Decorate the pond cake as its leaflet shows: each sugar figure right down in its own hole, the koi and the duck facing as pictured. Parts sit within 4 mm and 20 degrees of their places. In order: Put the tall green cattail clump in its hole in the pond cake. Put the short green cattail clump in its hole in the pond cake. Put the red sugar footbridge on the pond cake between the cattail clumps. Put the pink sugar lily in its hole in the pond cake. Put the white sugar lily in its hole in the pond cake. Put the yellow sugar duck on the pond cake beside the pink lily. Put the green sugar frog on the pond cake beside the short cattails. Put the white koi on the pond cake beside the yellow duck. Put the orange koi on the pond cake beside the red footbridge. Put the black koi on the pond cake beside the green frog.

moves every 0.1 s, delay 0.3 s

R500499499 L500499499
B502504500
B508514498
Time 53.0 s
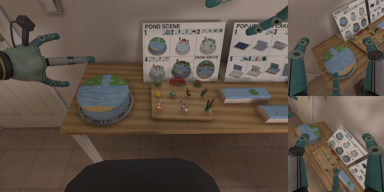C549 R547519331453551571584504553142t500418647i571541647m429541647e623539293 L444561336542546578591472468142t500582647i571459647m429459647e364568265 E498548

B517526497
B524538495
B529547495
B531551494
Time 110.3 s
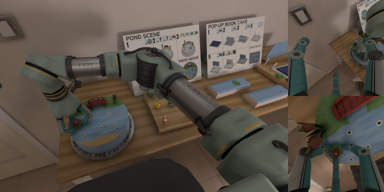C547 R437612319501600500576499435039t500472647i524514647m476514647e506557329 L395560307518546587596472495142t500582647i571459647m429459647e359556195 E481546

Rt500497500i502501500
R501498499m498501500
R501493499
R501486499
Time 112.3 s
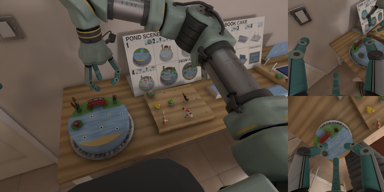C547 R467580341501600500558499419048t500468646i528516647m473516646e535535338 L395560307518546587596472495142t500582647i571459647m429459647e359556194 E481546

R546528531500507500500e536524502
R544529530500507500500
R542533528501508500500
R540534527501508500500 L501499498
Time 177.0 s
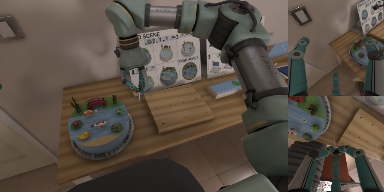C547 R494588343517597483596488527015t500487647i513508646m485509648e554533338 L395560306518547587596472495142t500582647i571459647m429459647e359555194 E481546

R477499490500478501500
R477500491500478500500
R477500491500478500500
R477501491500478500500
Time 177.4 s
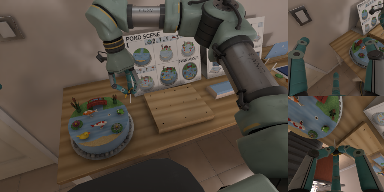C547 R485588340521597488584488553015t500487647i513508646m485509648e544531338 L395561306518546587596472495142t500582647i571459647m429459647e359556194 E481546

R477501491500478500500
R477502491501478501500
R478503490501478501500
R478505491500477501500
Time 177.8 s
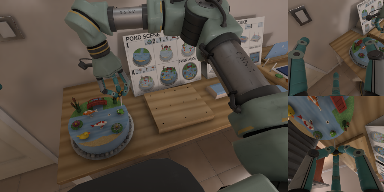C547 R476589337524597494566488574015t500487647i513508646m485509648e534529336 L395561306518547587596472495142t500582647i571459647m429459647e359556194 E481546

R479507491500477500500
R482509493500478500500
R489512494500478500500
R495512496500482501500
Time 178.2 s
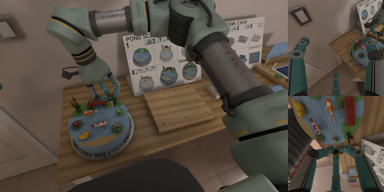C547 R467591334524597502542488590015t500487647i513508646m485509648e525528333 L395561306518546587596472495142t500582647i571459647m429459647e359556194 E481546

R499511498
R501507499
R502503499500499500500
hold
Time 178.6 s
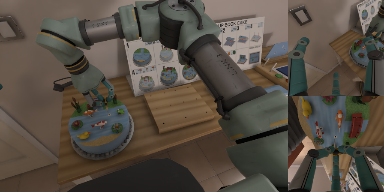C547 R463595332522597507518488598015t500487647i513508646m485509648e520529332 L395561306518546587596472495142t500582647i571459647m429459647e359556194 E481546

hold
hold
hold
hold
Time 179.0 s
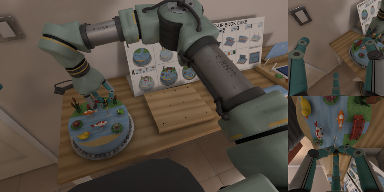C547 R463597332522597508517488598015t500487647i513508646m485509648e520530332 L395561306518546587596472495142t500582647i571459647m429459647e359556194 E481546

hold
R503498500
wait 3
R502502499504504501500
R502505498508508501500e499507501
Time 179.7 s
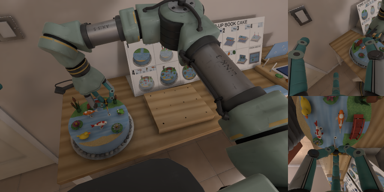C547 R463597332522597508517488598015t500487647i513508646m485509648e520530332 L395561306518546587596472495142t500582647i571459647m429459647e359556194 E481546

R503506498507507501500
R502505498
R502503499
R501504499
R501505499
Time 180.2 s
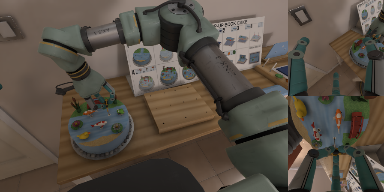C547 R463598332522597513523482596015t500487647i513508646m485509648e520531333 L395560306518547587596472495142t500582647i571459647m429459647e359556194 E481546

R501507499
R502510499
R502512499
R502514499
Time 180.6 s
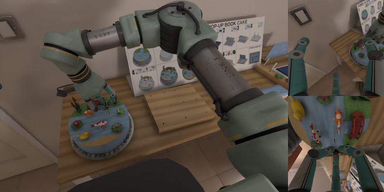C547 R463600332522597513524482595015t500487647i513508646m485509648e520532333 L395560306518546587596472495142t500582647i571459647m429459647e359556194 E481546

R501513500
R501511499
R501508499
hold
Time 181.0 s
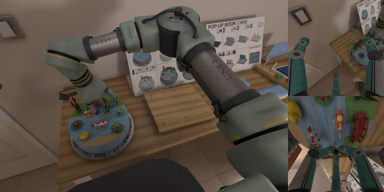C547 R464604332522597513524482595015t500487647i513508646m485509648e520535333 L395560306518546587596472495142t500582647i571459647m429459647e359556194 E481546

hold
hold
Rt500501499i498500499m504497498
Rt500501500i499500500m501500500
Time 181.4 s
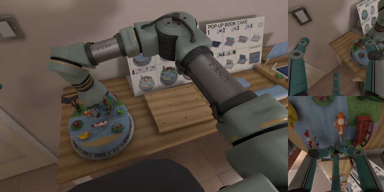C547 R463608332522597513524482595015t500487647i513508646m485509647e519538334 L395560306518546587596472495142t500582647i571459647m429459647e359556194 E481546

Rt500498500i501501500m499501500
Rt500497500i503502500m497501500
Rt500496500i504502500m496502500
Rt500490500i508505500m493504499
R502499500t500490500i508505500
Ri505503500m496502499
Rm499501500
hold
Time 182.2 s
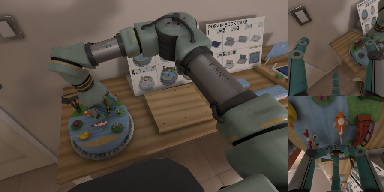C547 R464608332522597513524482595025t500481647i518510646m481511647e519538334 L395560306518546587596472495142t500582647i571459647m429459647e359556194 E481546

R501497499
R501494499
R501490499
R501485499
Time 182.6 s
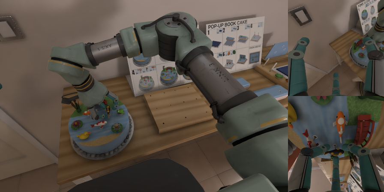C547 R464608332522597513524482595036t500474647i523513646m477513647e519538334 L395560306518546587596472495142t500582647i571459647m429459647e359556194 E481546

R503481499501501503500
R504476500503503506500
R508474502505505511500
R512474503507506515500
